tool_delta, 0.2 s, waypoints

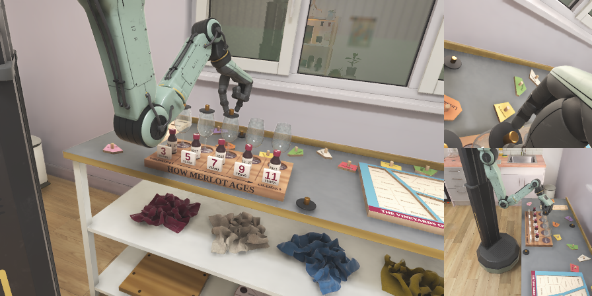R 56 231 939, 2 100 -1, 86 -1 51, 13, tips 19 32 148, 21 76 150, 8 54 79, -13 50 71. Base. Camera 436, 3 38 93, 100 -8 0

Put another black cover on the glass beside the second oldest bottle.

R500500498501502500501t500501500i499503500m500500506r500499507 B500500501
